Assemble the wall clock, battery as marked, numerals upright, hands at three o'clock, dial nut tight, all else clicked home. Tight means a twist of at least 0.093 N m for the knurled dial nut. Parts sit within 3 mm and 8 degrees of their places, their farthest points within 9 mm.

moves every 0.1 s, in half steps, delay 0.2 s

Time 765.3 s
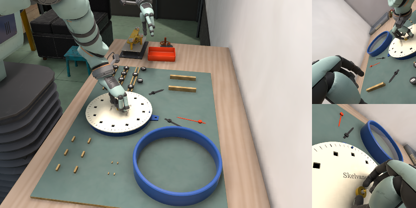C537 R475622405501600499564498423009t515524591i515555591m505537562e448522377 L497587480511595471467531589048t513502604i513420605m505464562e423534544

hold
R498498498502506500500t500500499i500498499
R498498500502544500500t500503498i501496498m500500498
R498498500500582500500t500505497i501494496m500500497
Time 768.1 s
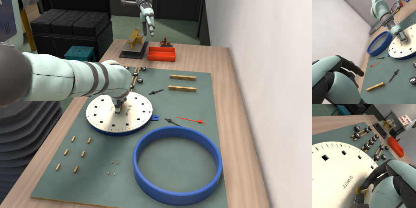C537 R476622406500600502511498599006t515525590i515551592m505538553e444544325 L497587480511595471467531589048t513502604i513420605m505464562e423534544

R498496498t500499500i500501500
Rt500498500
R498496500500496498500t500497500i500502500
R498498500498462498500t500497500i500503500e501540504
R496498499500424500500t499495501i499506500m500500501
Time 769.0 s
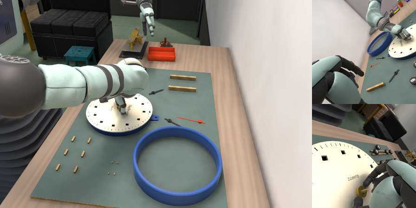C537 R476622406499600502446498584015t515520590i514558592m505537556e448552334 L497587480511595471467531589048t513502604i513420605m505464562e423534544

R494498499498396498500m500499504
R496496499498396498500
R497496496498396498500
R497496496497396496500m500500501
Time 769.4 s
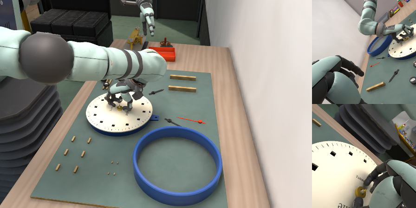C537 R475622406498600502402498521015t514520590i514559592m505536561e452549357 L497587480511595471467531589048t513502604i513420605m505464562e423534544

R495496497497396496500
R495496495497394496500
R497498492498394498500
R499498492498396498500
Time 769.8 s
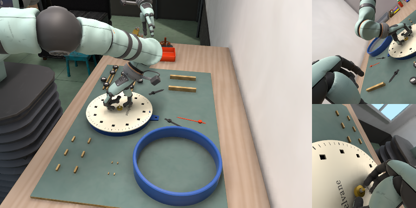C537 R474622406499600500416499445015t514520590i514559592m505536562e451543373 L497587480511595471467531589048t513502604i513420605m505464562e423534544

R499496494498398498500
R499496496500396498500
R499496496500396498500
R499496496500398498500
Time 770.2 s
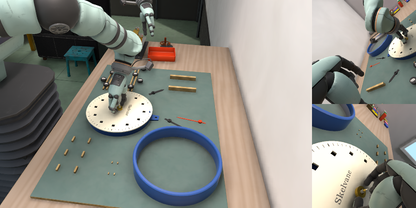C537 R475622405500600499481499402015t514520590i514559592m505536562e450534379 L497587480511595471467531589048t513502604i513420605m505464562e423534544

R499496496500398498500
R497498496500402500500
R498498498500434500500
hold
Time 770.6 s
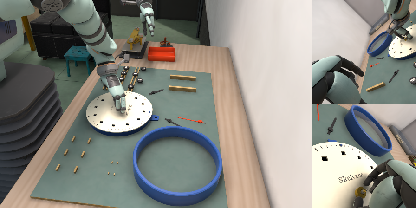C537 R475622405501600499556498417015t514520590i514559592m505536562e448524377 L497587480511595471467531589048t513502604i513420605m505464562e423534544

hold
hold
R498498500500500500500t500501500i500498499
Rt500505501i500495500
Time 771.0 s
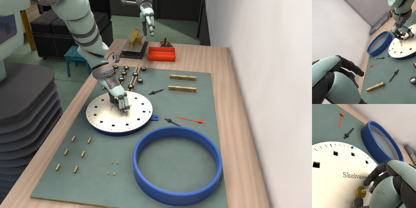C537 R475622405501600499564498423015t514520590i514559592m505536562e448522376 L497587480511595471467531589048t513502604i513420605m505464562e423534544

R500498498t500505500
Ri500495500
Ri501495500
Ri501495500
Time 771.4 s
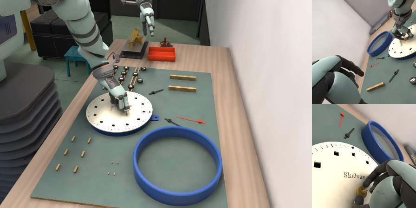C537 R475622405501600499565498424008t514524591i515554592m505536562e448523376 L497587480511595471467531589048t513502604i513420605m505464562e423534544

Rt500496500i501495500
R498498498500508500500t500499500i500499499
R496498499500544500500t500503499i500497498m500500498
R496498501500582500500t501507497i501495496m500500497
